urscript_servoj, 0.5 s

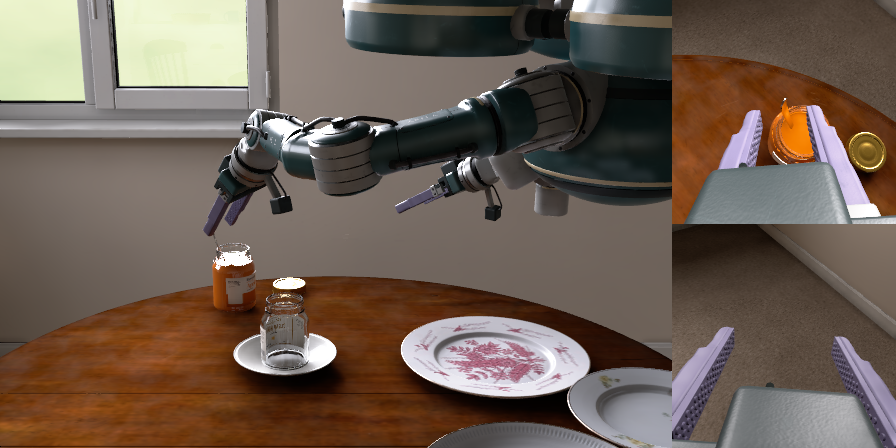R joints 65 45 -96 104 1 -55 91, 495 -157 105, 85 8 -51, 9 -100 0, 80. L joints 66 57 -68 82 64 -51 34, 525 303 155, 65 -9 -76, 6 -98 16, 36. Torso joints 513. Camera -558 1130 560, 67 -68 -29, -71 -70 0
servoj([1.1318, 0.7880, -1.6798, 1.8231, 0.0225, -0.9540, 1.5926]) # right
rq_move(0) # right
servoj([1.1559, 0.9875, -1.1781, 1.4313, 1.1204, -0.8946, 0.5951]) # left
rq_move(140) # left
set_torso([0.513])

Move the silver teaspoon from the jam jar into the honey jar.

servoj([1.1329, 0.8539, -1.1881, 1.2158, 1.1221, -0.8127, 0.5060]) # left
rq_move(168) # left
